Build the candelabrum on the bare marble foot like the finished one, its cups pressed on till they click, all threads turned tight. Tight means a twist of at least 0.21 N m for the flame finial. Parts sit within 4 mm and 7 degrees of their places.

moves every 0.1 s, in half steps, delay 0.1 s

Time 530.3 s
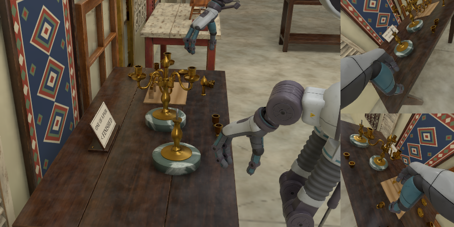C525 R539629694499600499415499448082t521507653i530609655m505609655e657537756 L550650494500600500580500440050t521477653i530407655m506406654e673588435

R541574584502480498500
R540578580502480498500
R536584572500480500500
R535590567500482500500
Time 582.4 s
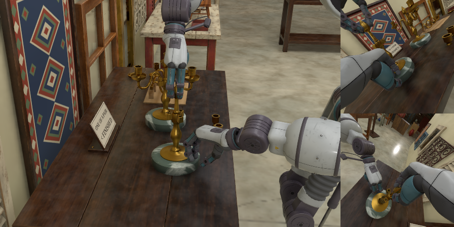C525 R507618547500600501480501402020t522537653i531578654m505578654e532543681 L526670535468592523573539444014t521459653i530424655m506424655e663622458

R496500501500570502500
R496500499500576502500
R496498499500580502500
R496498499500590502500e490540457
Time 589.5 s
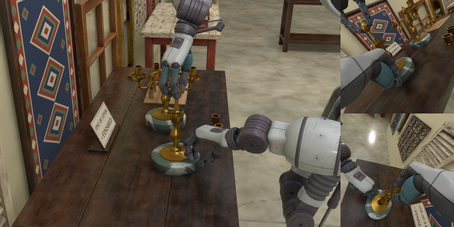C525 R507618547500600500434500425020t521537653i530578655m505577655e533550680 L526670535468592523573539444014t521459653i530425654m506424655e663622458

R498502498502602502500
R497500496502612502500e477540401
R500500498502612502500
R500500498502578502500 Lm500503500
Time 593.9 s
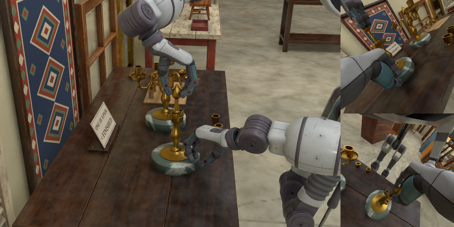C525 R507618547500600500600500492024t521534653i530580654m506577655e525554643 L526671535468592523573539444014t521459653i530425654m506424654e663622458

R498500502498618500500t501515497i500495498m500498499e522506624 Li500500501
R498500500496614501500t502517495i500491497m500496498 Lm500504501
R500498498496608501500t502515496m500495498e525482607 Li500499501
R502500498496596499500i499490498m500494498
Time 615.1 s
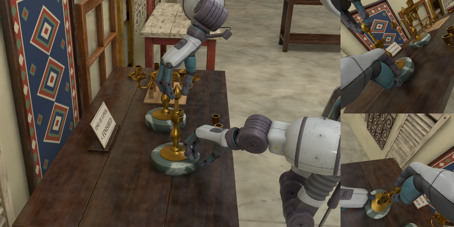C525 R507618547499600501420500440026t521535653i530582655m505580655e532552677 L525670535468592523573539444014t521459653i530424655m506425654e663622458

R498504500497412496500t500498500m500503500e508452539
R496502501497420496500e499432518
R494500501497428496500t500501500i500499500
R494498499497434496500
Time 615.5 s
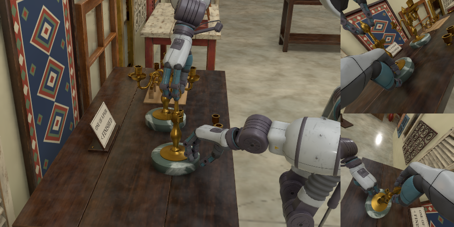C525 R507618547499600501464501407030t521533653i530584655m505583655e532540682 L525670535468592523573539444014t521459653i530424655m506425654e663622458

R496502499499436496500
R496502499500436498500e498542488
R496500499498432498500m501500500e501576482
R498502500499428496500
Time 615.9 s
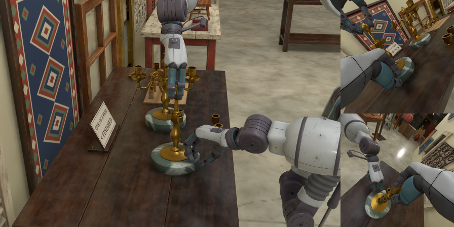C525 R507618547499600501502501400029t521534654i530583655m505583655e532542680 L525670535468592523573539444014t521459653i530424655m506425654e663622458

R496500499500424498500t501500500
R495502497500414498500
R497504496502402498500e479524410
R498502498502390498500
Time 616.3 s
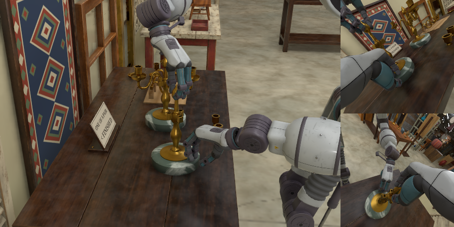C525 R507618548500600499555499416028t521534654i530583655m506583655e530555672 L525670535468592523573539444014t521459653i530424655m506425654e663622458

R496498499502384500500e474492379
R498500498502382500500
R498500498504386499500e482474377
R498500498504422499500
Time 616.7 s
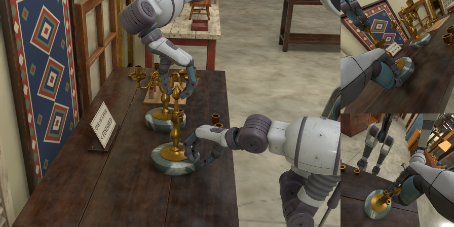C525 R507618548500600498599500489028t522534654i530583655m506583655e525555646 L525670535468592523573539444014t521459653i530424655m506425654e663622458

R496498499504464501500
R496502501504492501500
hold
hold
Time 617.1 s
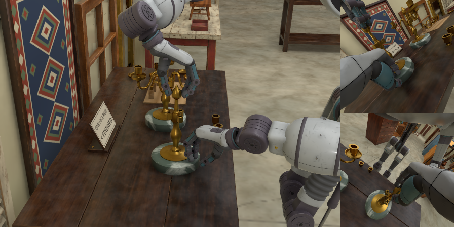C525 R507618548500600499600500505029t522534654i530583655m506583655e525553641 L525670535468592523573539444014t521459653i530424655m506425654e663622458

R498502498502502500500t500504500i500495500m500497500
Rt500506500i500494500m500495500
R498502500500504500500i500493500m500495500
R498502500500510500500t500500499i500498500m500495500
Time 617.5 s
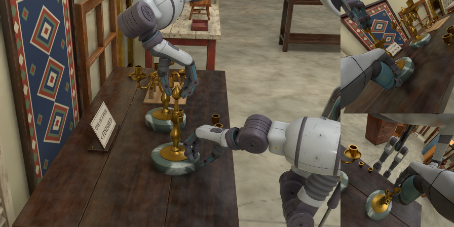C525 R507618548500600500600500504023t522536654i530579655m506580655e525553640 L525670535468592523573540444014t521459653i530424655m506425654e663622458

R500502498500548500500t500506498i500495498m500499499
R500504498500588500500t501515496i499491497m500497498e508516586
R498502500498614500500t502523493i499486495m500496497
R498500500498618500500t504524493i499486495m500495498e520506624
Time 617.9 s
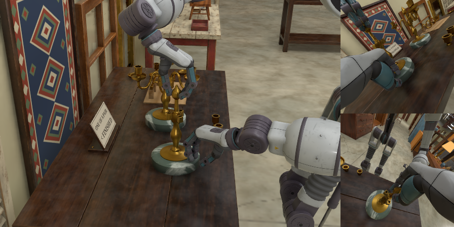C525 R507618548500600501594501465020t520537653i530578655m506578654e526555648 L525670535468592523573540444014t521459653i530424655m506424654e663622458

R498502498496614501500i499485495m500494498
R497500496496608501500t506521494e525480607
R497500496496596501500
R497500496496582501500e514448562
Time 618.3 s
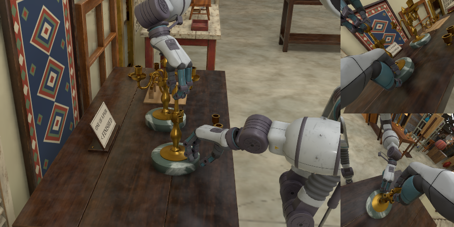C525 R507618548500600501544501410019t518538653i530577655m506578654e530554670 L526670535468592523573540444014t521459653i530424655m506425655e663622458

R495502497496572501500e509438545
R496502499500486500500t510522494i499487496e498514490 L498502498500500500500
R496502499
hold
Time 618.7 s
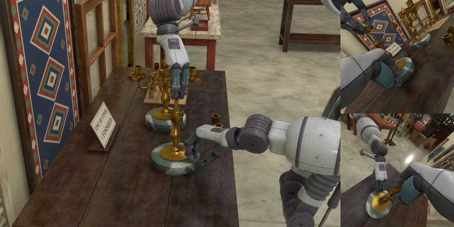C525 R507618548500600501527501404019t519538653i530577655m506578654e531551676 L526670535467591523573540444013t521459653i530424655m506427655e663622458

Lm500502500
Lm500499500
R502500500 Lm500498500
Lm500498500
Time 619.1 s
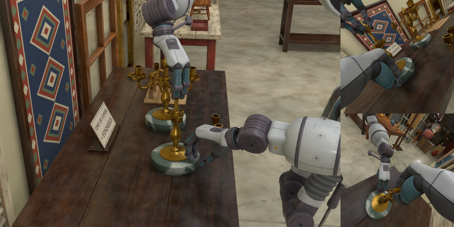C525 R507618548500600501531501405019t520538653i530578655m506577654e531551675 L525670535467592523573540444012t521459653i530424655m506428654e663622458

Lm500498500
Lm500497501
Rt506518495i499488496m500496498 Lm500496501
R500502500500498500500t502507499i500495499m500498500 L500506500
Rt500499500i500501500m500501500 L500508500m500497501
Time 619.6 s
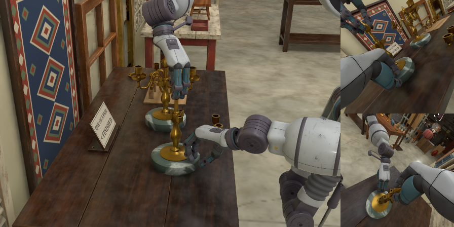C525 R507618548500600501531501405019t520538653i530578655m505577654e531551676 L525670535467592523573540444013t521459653i530424655m506426654e663622458

R502504500 L502510500m500497502
R502504500500498500500i500501500m500501500 L502512500
R502504500500496500500t500500499i500501500m500501500 L502514500
R500504500500494498500t501498500i500503500m500503500 L500516500m499497502
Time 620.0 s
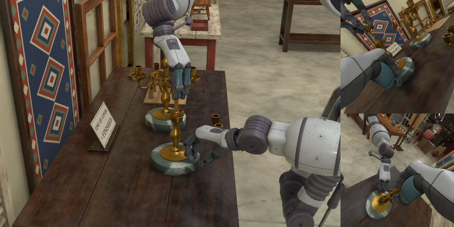C525 R507618548500600501533501405023t520535654i531579655m505579654e531551675 L525671535467591523573540444014t521459653i530424655m506425654e663622458

Rt501495500i500506500m500507500 L500518500i500501500
R500502500500496500500m500506500
Rt501498500i499503500m500503500 Lm500497503
hold
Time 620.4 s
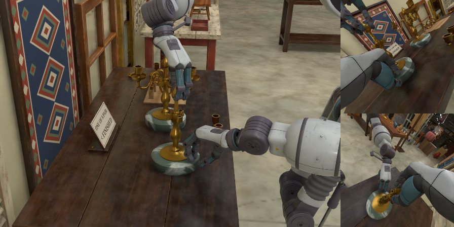C525 R508619548500600501536501407034t521531653i530585655m505585654e531552675 L525671535466591523572541444014t521459653i530424655m506425654e663621458

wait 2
R496502501t500503500i500497500m501499500 Lm499496503
R494500501t500506500i500493500m501495500 Li500501499
R492500500t500506500
R492500500t500505500i500493499m500495500 Li500502499
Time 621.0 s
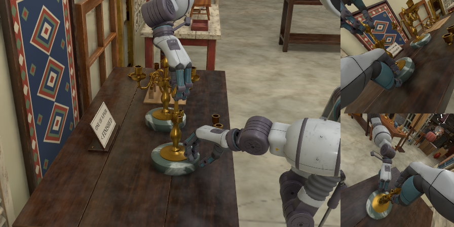C525 R507619548500600501536501407026t521535653i530581655m506582654e531552675 L525671535466591523572541444014t521459653i530424655m506425654e663621458

Rt500501500i500498499m500495500 Lm500496504
Rt500499500m500495500
Rt501515496i500489497m500496498
R496502501498500498500t503530489i499479493m500492496 Li500499501
Rt505542482i499472489m500488494
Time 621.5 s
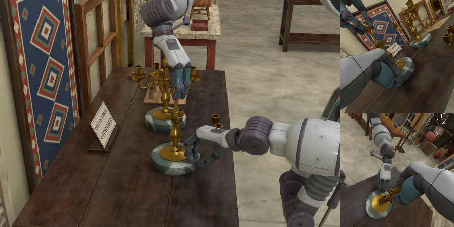C525 R507618548500600501536501407021t522536653i530578655m506578655e531553675 L525671535466591523572541444013t521459653i530426654m506425654e663621458

Rt504535486i499476491m500490495
R496500499t504531488i500477492m501491496
R496500499502504500500t505537484i500473489m501489495
R496500499500514500500t505538484i499472489m501488495 Lm500495504
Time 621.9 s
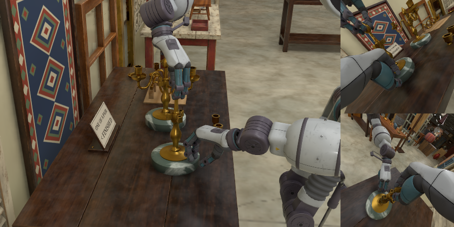C525 R507619548501600500536500407018t521539653i530578655m505578654e531553675 L525671535466591523572541444013t521459653i530425655m506425654e663621458

R498500498500522502500t503533487i498476491m501490496
R498500498500526502500t503529489i498479492m501492496
R496500499500526500500t505533487i499477491m501490496e501476514
R495500497500526500500t507537485i499475490m500488495
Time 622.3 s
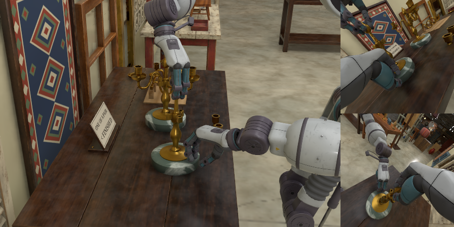C525 R507619548500600500522500402019t519539653i531576655m506579654e532551678 L525670535466591523572541444014t521459653i530425655m506425655e663621458

R495500497500526500500t509539483i498474489m500486494 Lm499495503
R495500497500526502500
R495500497500526500500 Lm499494503
R493500497500526502500t512539483
